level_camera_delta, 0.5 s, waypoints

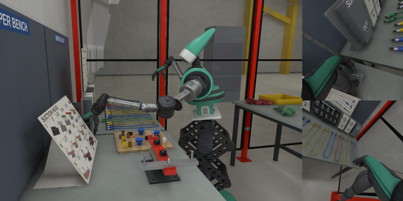R 77 238 2088, 0 100 1, -99 0 17, 96, tips 15 -12 123, 21 106 124, 4 106 125, -13 107 122, -28 104 102. L -334 431 1210, 0 100 0, 89 0 -46, 30, tips 15 -24 125, 24 -70 126, 6 -69 126, -10 -40 66, -22 -39 60. Base. Camera 463, 0 20 98, 100 -1 0

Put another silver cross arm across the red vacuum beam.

R500500500t500500500 L500513500500500500492t500494500i500506500m500506500r500500500l500500500 B500500500
